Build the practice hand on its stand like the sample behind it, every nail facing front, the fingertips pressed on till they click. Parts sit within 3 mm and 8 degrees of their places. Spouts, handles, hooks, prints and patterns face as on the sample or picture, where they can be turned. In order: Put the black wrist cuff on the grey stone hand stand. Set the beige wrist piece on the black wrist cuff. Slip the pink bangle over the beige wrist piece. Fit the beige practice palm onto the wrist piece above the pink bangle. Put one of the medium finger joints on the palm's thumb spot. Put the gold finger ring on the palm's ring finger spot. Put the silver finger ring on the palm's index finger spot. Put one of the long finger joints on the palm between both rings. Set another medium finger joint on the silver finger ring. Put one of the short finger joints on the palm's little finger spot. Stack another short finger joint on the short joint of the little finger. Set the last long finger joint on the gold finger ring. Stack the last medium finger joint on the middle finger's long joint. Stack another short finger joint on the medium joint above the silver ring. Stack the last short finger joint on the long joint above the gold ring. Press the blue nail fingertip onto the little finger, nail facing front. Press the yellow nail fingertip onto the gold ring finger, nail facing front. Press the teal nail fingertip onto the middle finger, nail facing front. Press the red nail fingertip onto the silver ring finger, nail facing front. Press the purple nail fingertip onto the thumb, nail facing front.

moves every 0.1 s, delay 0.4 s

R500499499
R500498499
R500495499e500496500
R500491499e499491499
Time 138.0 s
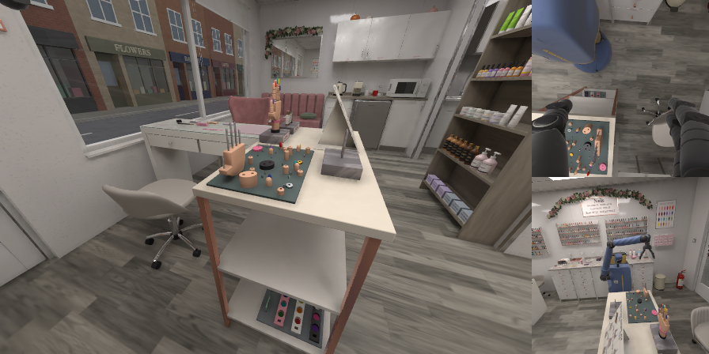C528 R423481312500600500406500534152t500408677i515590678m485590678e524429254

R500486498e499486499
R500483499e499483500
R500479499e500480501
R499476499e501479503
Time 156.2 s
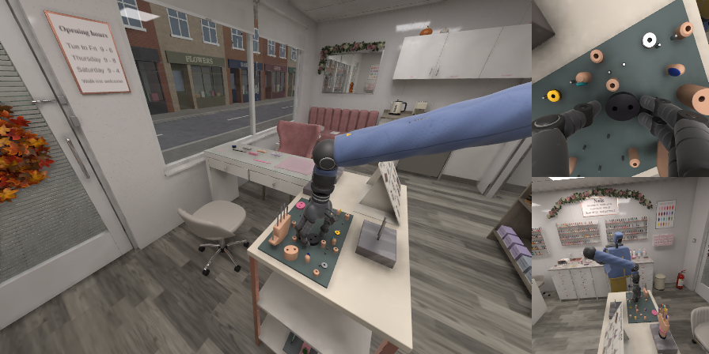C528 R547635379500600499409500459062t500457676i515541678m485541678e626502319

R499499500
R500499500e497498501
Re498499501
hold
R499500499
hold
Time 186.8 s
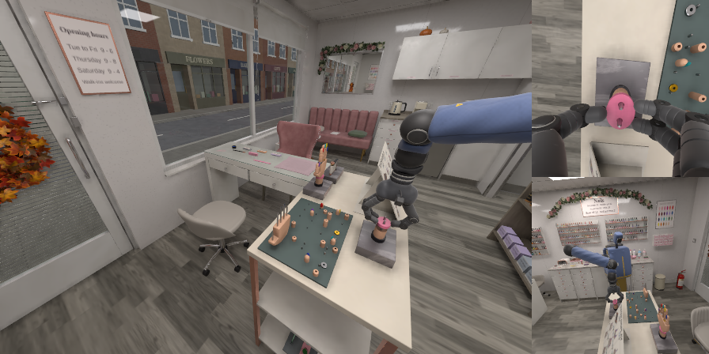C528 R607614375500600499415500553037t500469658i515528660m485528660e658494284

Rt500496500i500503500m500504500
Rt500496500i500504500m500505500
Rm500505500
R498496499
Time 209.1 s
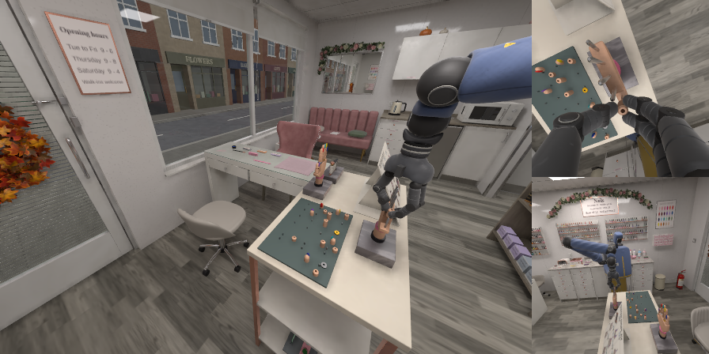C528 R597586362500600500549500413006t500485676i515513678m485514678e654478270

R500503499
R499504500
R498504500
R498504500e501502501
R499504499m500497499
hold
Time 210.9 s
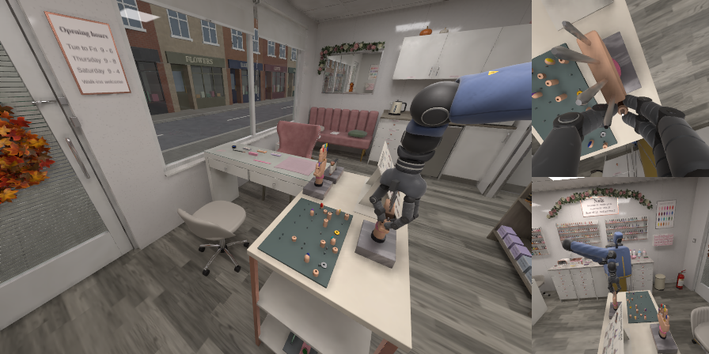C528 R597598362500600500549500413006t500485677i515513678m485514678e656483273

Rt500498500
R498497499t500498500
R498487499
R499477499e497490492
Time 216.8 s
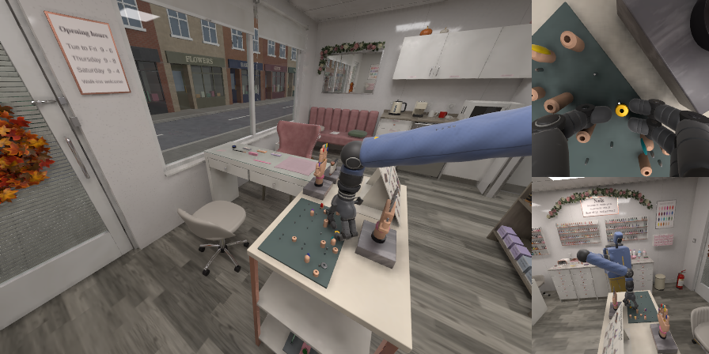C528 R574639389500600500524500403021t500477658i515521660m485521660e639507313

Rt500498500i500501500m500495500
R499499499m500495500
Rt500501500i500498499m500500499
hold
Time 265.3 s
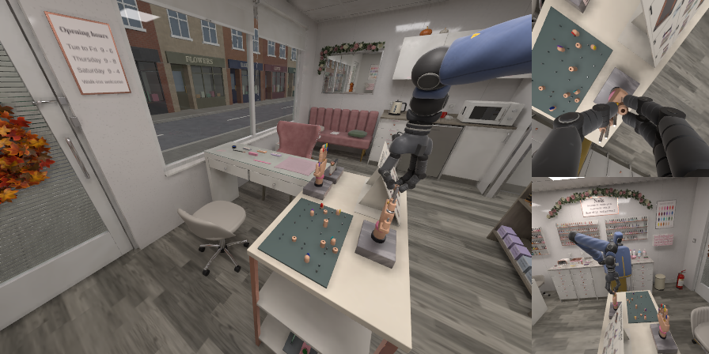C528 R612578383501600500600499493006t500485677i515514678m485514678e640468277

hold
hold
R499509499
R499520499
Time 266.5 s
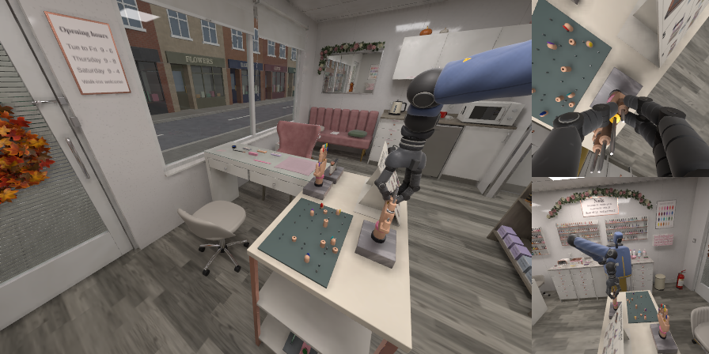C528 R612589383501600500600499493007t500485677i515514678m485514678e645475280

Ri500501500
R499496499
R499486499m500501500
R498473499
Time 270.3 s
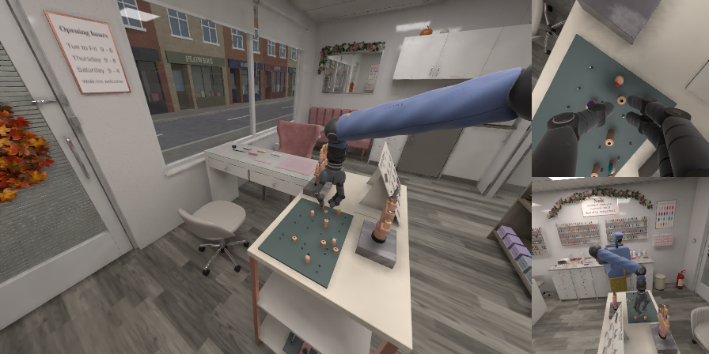C528 R571624421500600500600500493019t500478677i515520678m485520678e615500325

R498520499e498512507
R498521499e498513507
R498517499
R499511499t500505500i500496500m500496500
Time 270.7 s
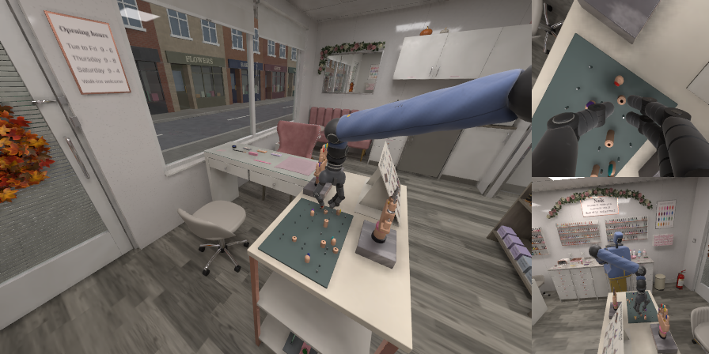C528 R571625421500600500600500493019t500478677i515520678m485520678e615500325

R499505499i500495500m500495500
R499503499t500505500i500495500m500495500
R499501499t500505500i500495500m500495500
Rt500505500i500495500m500495500
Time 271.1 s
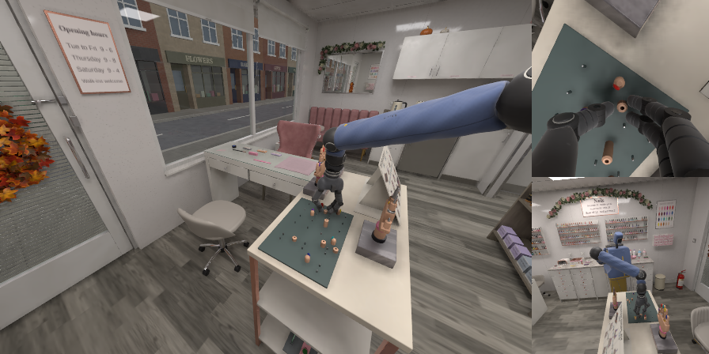C528 R571633421500600500600500493019t500478677i515520678m485520678e614504327

Rt500500499i500499500m500495500
Rm500494500
Rt500500499m500493499
Rt500504499i500497499m500498499
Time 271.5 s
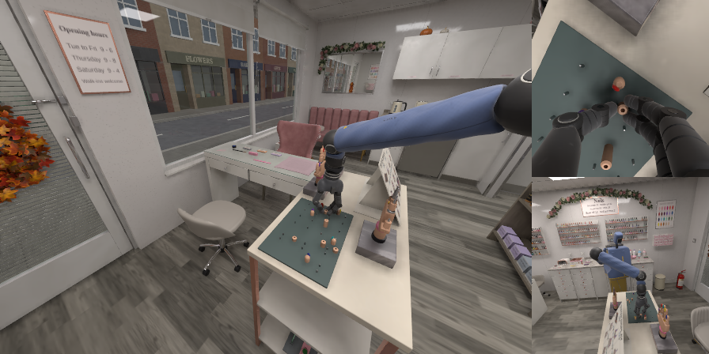C528 R571635421500600500600500493008t500484677i515515678m485515678e615505328

R499498500t500506499
R499491499i500497499
R500483498t500504499
R505473494m500497499
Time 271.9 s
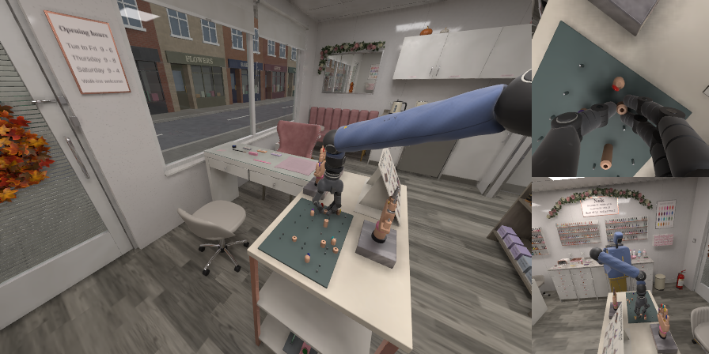C528 R571635421500600500600500493007t500483677i515514678m485511679e615505328

R511467488
R517461482
R521458478
R523456476
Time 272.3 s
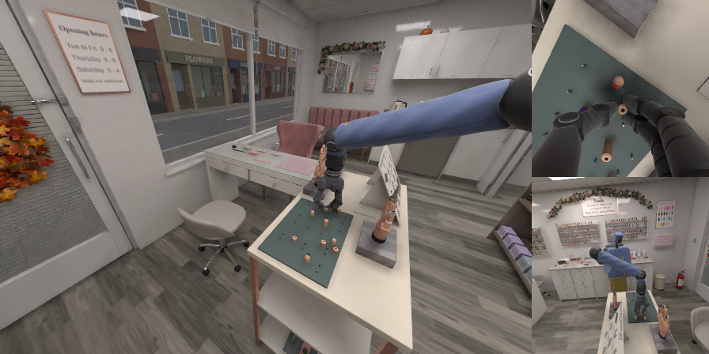C528 R572631420500600500600500494006t500485677i515514678m485513679e615503326

R524456475
R524457476
R524457475e514475470
R523457476e512476470
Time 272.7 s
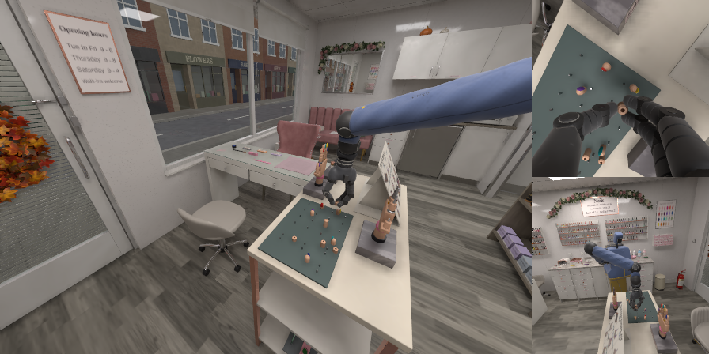C528 R581613412500600501600500493006t500485677i515514678m485513679e624491314

R524457476e512478470
R524457475499500500500e511480470
R524457475e510480469
R524458476e507481471
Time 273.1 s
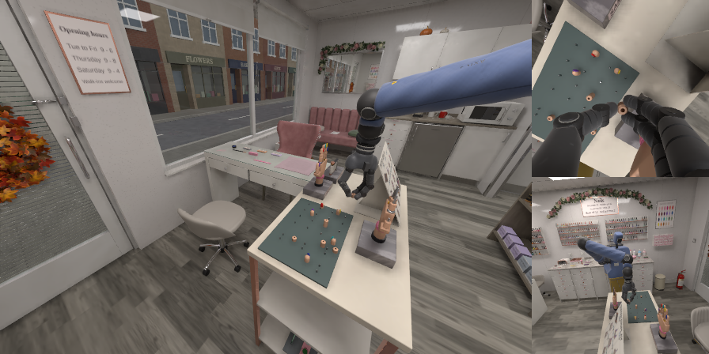C528 R590598403500600501600500493006t500485677i515514678m485513679e629482304

R523460477
R522465478
R519475480
R514493485
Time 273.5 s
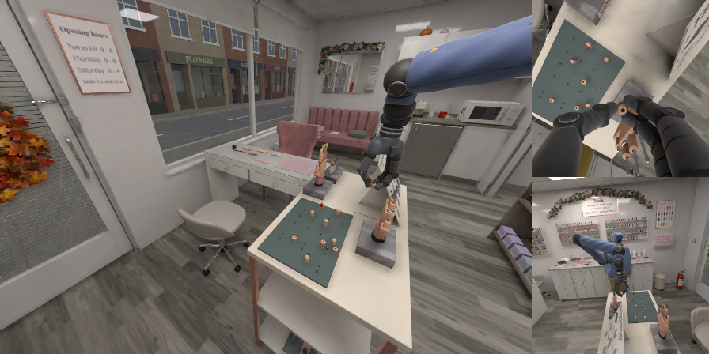C528 R601580393500600501600500493006t500485677i515514678m485513679e635473289

R509509490
R503516495
R500514498
R498509499
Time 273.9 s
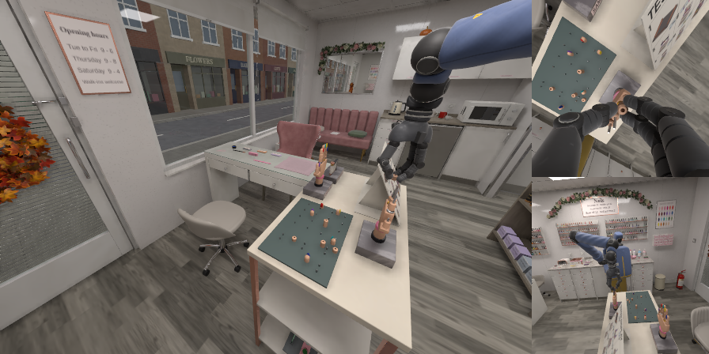C528 R611568384500600501600500493006t500485677i515514678m485513679e639466276

R498504499
hold
R499500499
hold
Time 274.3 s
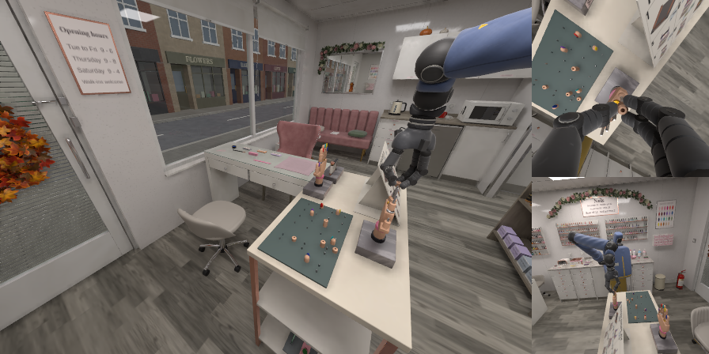C528 R612574382500600500600500494006t500485677i515514678m485513679e641468276

hold
hold
hold
hold
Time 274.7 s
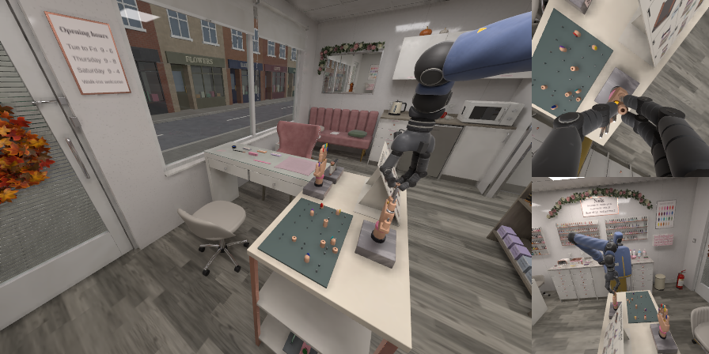C528 R612575382500600500600500494006t500485677i515514678m485513679e642469277

R498498499
R497498499
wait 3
R499500500
R499502500
R498504500
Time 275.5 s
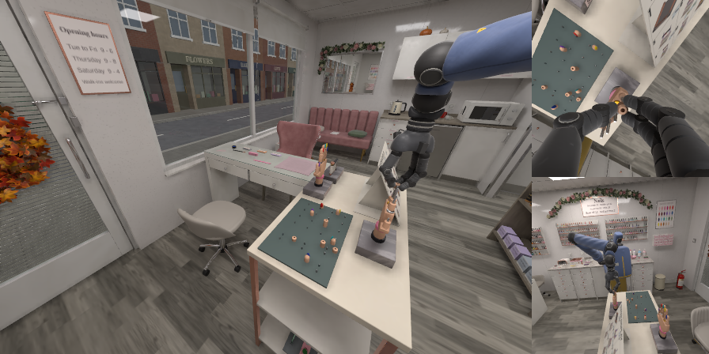C528 R611575382500600500600500494006t500485677i515514678m485513679e642469277

R498505500
R498505500
R498504499
R498503499
hold
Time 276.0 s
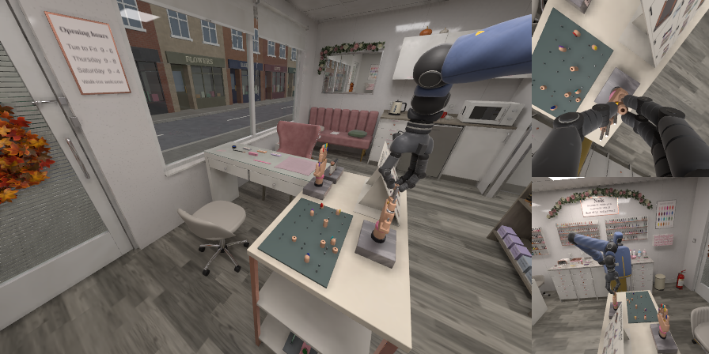C528 R611577383500600500600500493006t500485677i515514678m485513679e642470277

hold
hold
R498504499
R498510499
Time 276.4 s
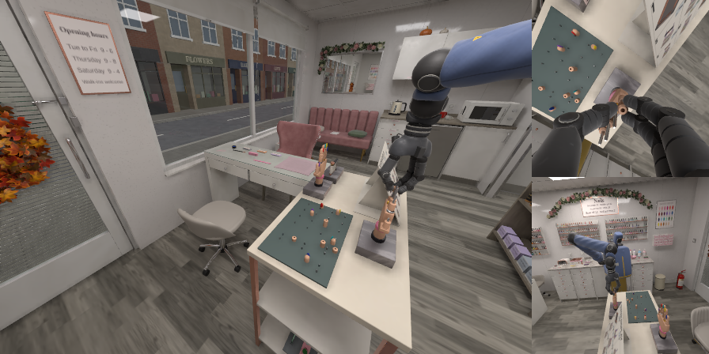C528 R611579383500600500600500493006t500485677i515514678m485513679e643471278

R499512500
R499509500
R498505500t500501499i500499499m500499499
R498501499t500498499i500503499m500503499
Rt500495500i500505500m500506499
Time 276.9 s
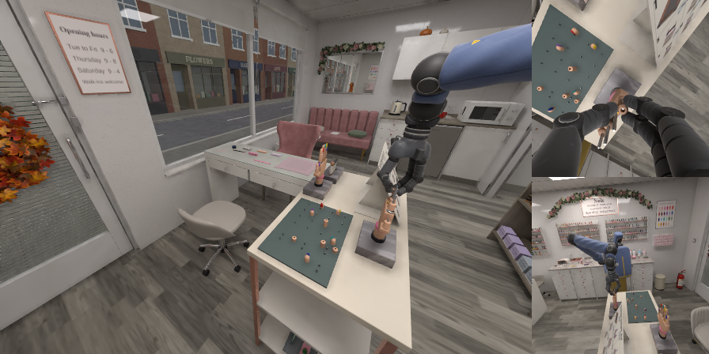C528 R611582383500600500600500494006t500485677i515514678m485513679e644473279

Ri500505500m500506500
Rm500505500
Rm500502500
R499497499
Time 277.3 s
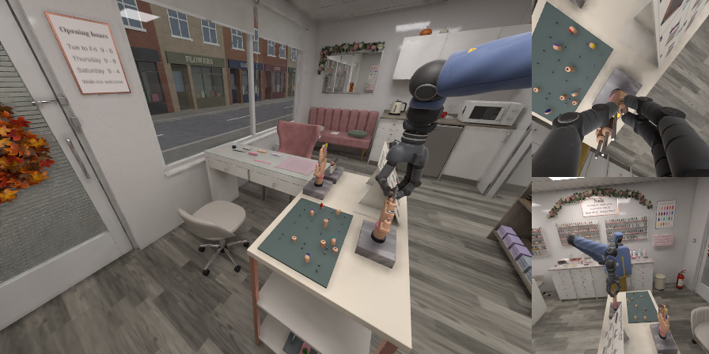C528 R611584383500600500600500494008t500484677i515515678m485513678e644474279

R499486499e496494498
R498472500e491487495
R496459500e487483493
R493455501e485483495
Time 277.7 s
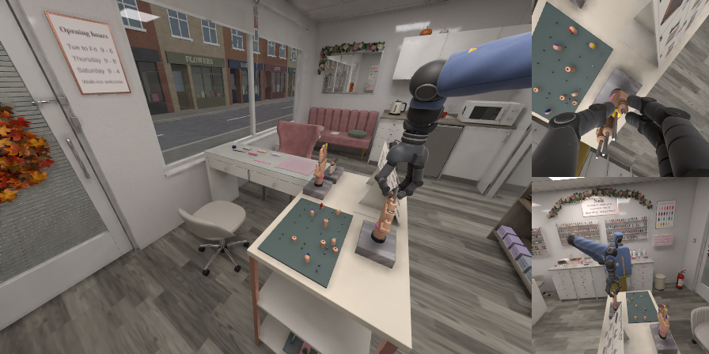C528 R611584383500600500600500494017t500480677i515519678m485519678e645474279

R485467504500502500500e485488503
R475488508500504500500t500498500i500501500m500501500
R464512513500507500500
R459528515500510500500
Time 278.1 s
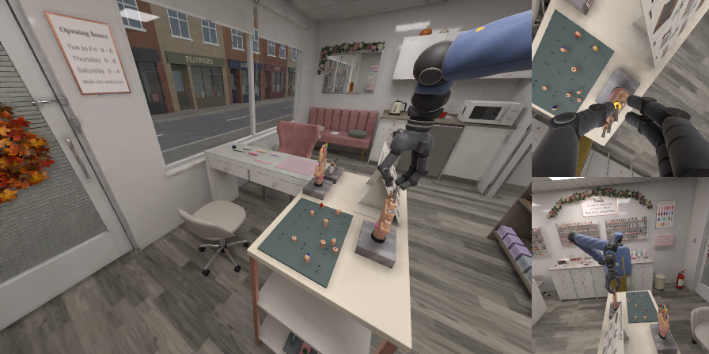C528 R611572383500600500600500494017t500480677i515519678m485519678e641469277

R456537515500512500500
R456537514500512500500
R456537513500512500500
R456538513500512500500e487523535
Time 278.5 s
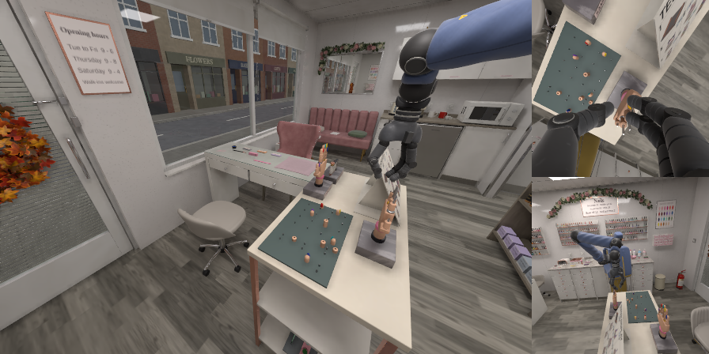C528 R600570387500600501599500486019t500478677i515520678m485520678e636466280

R458539513501512500500e487524534
R461541513501512500500e488527533
R467544511501509501500e492530531
R474548508500506501500e494532529
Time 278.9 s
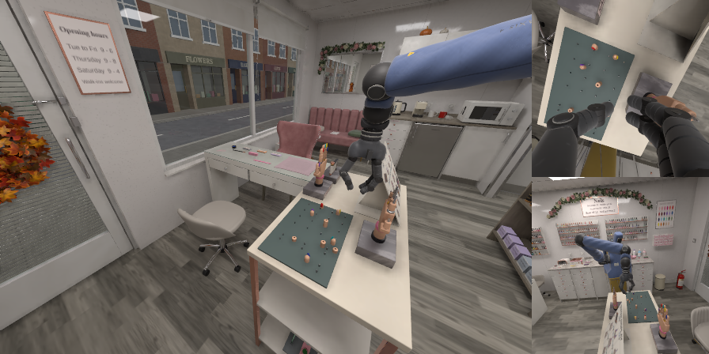C528 R582587393501600500595499469020t500478677i515520678m485520678e632475295

R485547504e499531523
R492543501e503528517
R497532499e504521511
R498521499
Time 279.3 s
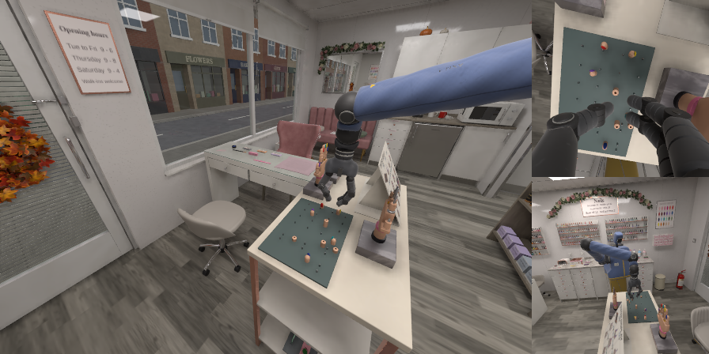C528 R567605398501600500589499455020t500478677i515520678m485520678e626485308

R499509500501500500500
R499503499
R499500499
hold
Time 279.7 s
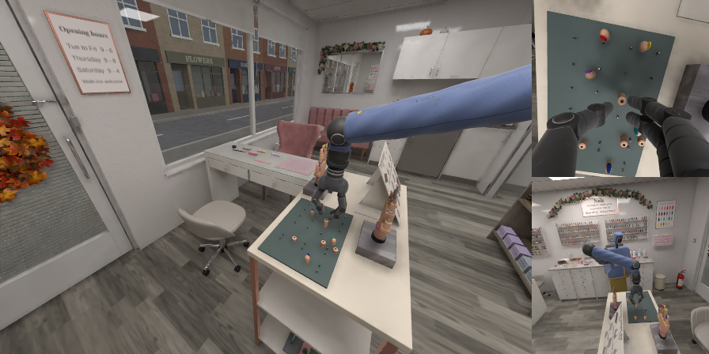C528 R564622399500600499589500454020t500478677i515520678m485520678e625495316

hold
hold
R499506499
R499513499
R499516499
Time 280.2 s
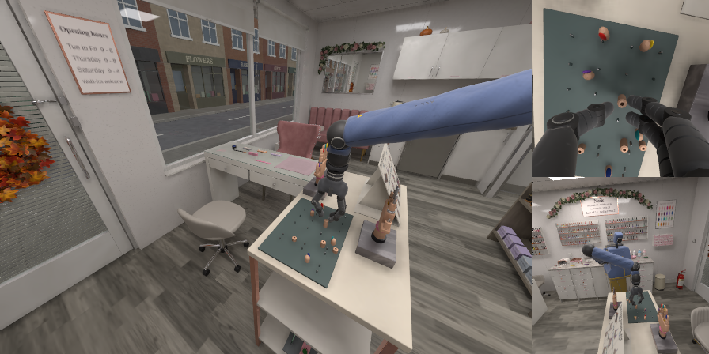C528 R565624399500600500589500454020t500478677i515520678m485520678e626497317

R498512500t500505500i500496500m500496500
R498506500i500495500m500495500
R498502499t500505500m500495500
R499500499t500505500i500495500m500495500
R499500499t500505500i500495500m500495500
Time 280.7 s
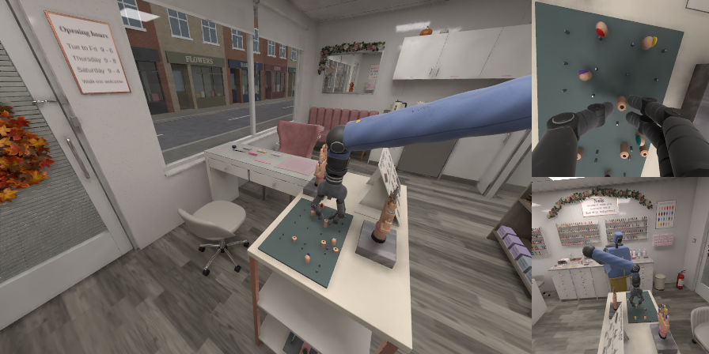C528 R565628399500600500589500454020t500478677i515520678m485520678e626500318

Rt500501500i500495500m500499500
Rt500502499i500499499m500499499
Rt500504498i500499499m500498499
hold
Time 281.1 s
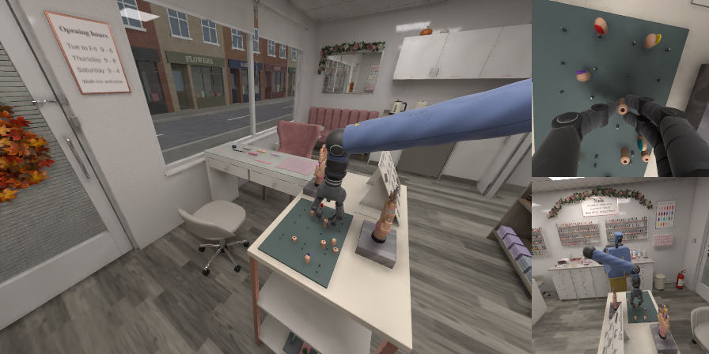C528 R564630399500600500589500454008t500484677i515515678m485515678e626501319

hold
Rt500503499i500498499
R499493499
R499481499
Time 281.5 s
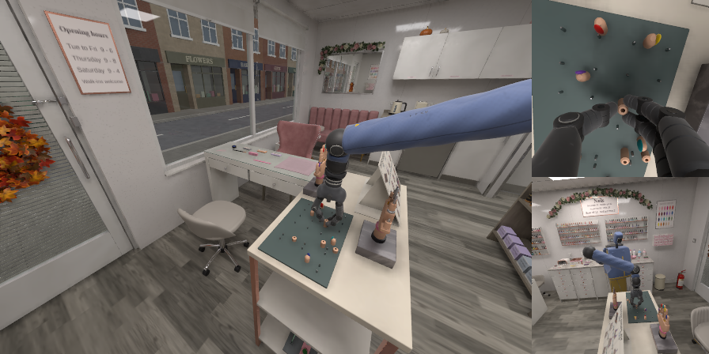C528 R564631399500600500589500454006t500485677i515514678m485514678e626501319

R505466497
R513455492
R523449488500501500500e513473473
R529449485e515472469
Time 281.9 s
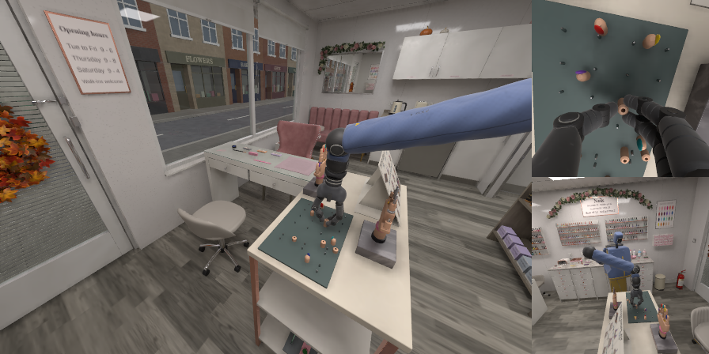C528 R565628399500600500589500454006t500485677i515514678m485514678e626499318

R531451484499501500500
R531453484499501500500
R531452484499502500500
R531453483
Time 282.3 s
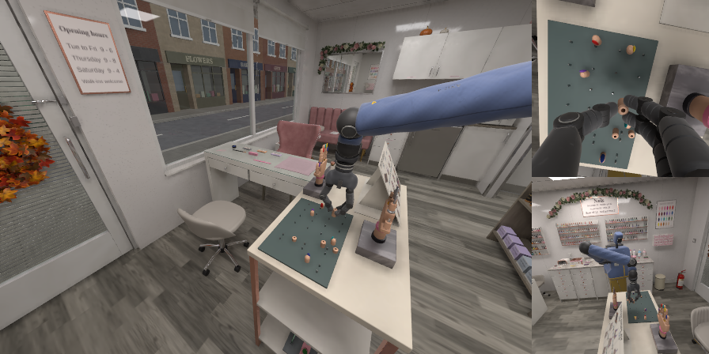C528 R572611396500600501588501453006t500485677i515514678m485514678e630491310

R532452484500501499500e508478469
R532451484500501499500e506478469
R531452483499502499500e502477470
R530456484e494471470
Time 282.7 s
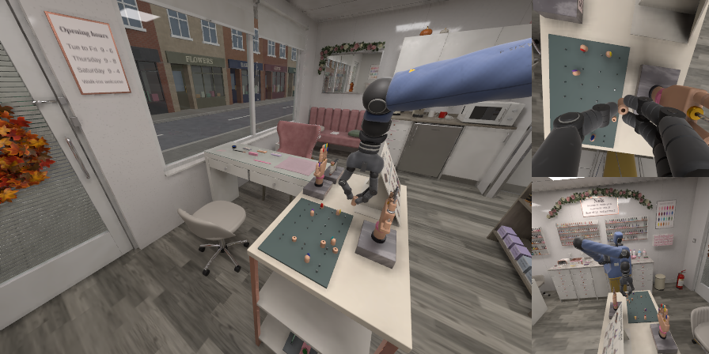C528 R585592389499600500587501451006t500485677i515514678m485514678e637481296

R527461486e491473473
R522469488e495483480
R516482491e500494489
R509496495e503500496
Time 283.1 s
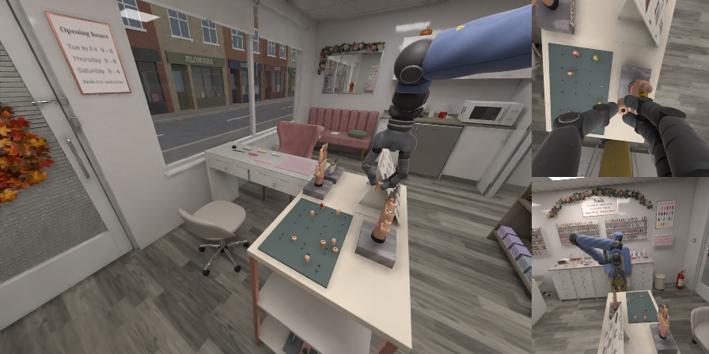C528 R599572382499600501586501450006t500485677i515514678m485514678e640471282

R503504498500501500500e503503501
R500505499e503504503
R498502499500500499500
R498500499
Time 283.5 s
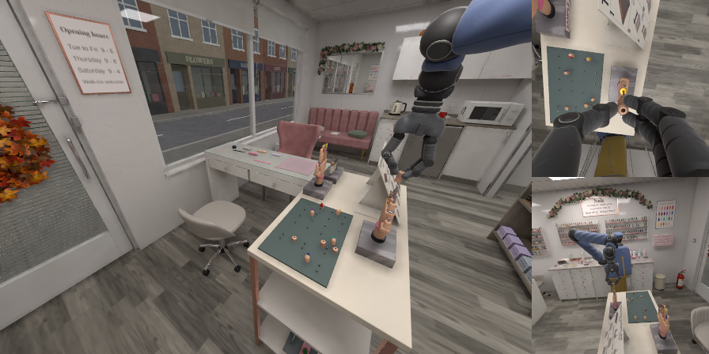C528 R608562378500600500586500449006t500485677i515514678m485514678e639463271

hold
hold
R499500499
R498503499
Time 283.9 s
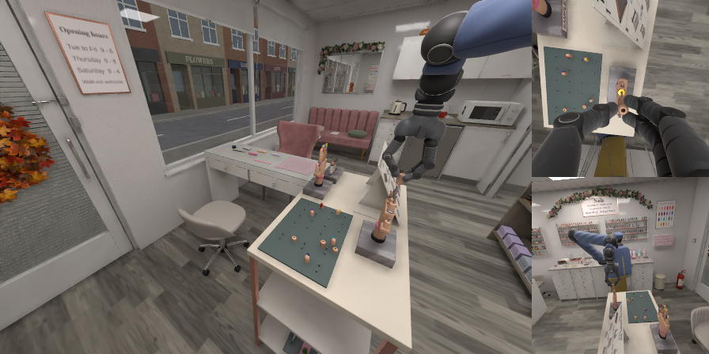C528 R608564378500600500586500449006t500485677i515514678m485514678e639463271

R498504499
R498504500
R498504500
R498505500
R499504500
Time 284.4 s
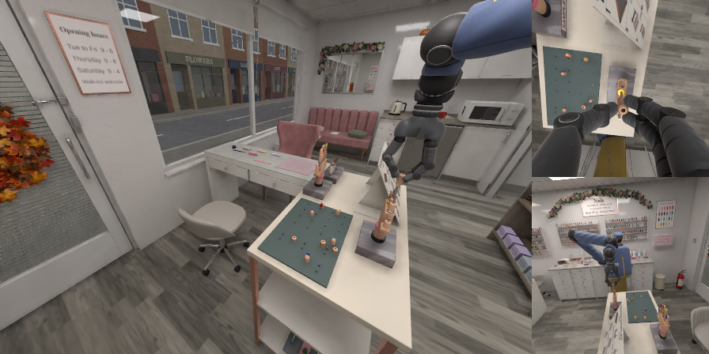C528 R608565378500600500586500449006t500485677i515514678m485514678e640464272

hold
hold
hold
R498506499
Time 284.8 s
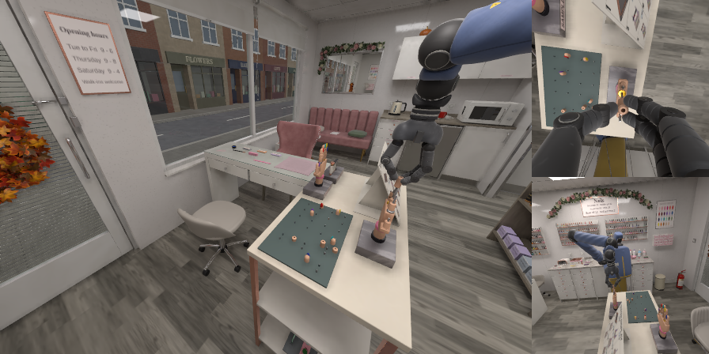C528 R608567378500600500586500449006t500485677i515514678m485514678e640465272

R498514499
R498520499
R498520499
R498517499
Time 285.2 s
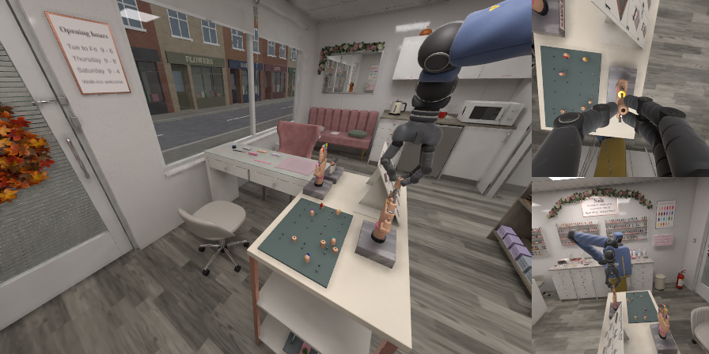C528 R608568378500600500586500449006t500485677i515514678m485514678e641466273

R499512499t500502499
R498505499t500501500i500499500m500499500
R498502499t500499500i500501500m500501500
Rt500498500i500502500m500502500
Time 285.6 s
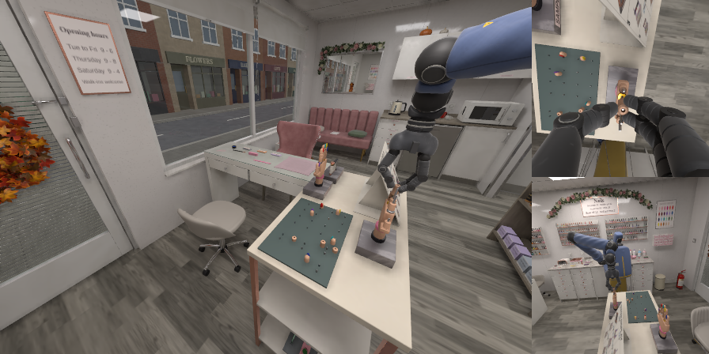C528 R608575378500600500586500449006t500485677i515514678m485514678e643469274

R499499499t500496500i500504500m500504500
Rt500496500i500504500m500504500
hold
hold
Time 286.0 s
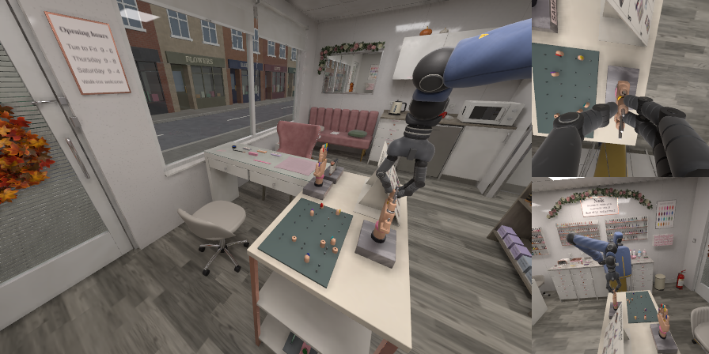C528 R608579378500600500586500449007t500485677i515514678m485515678e644471275

R498486499t500499500
R498473499
R498460499e488483493
R496458499e485481494
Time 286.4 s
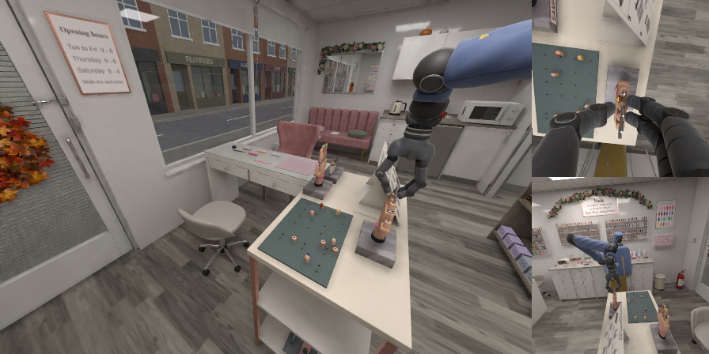C528 R608579378500600500586500449016t500480677i515519678m485519678e645471275

R488467499e486486497
R479483498t500498500i500502500m500501500e490494503
R469506497499501500500e496503509
R462524496t500499500i500501500m500501500e501510515
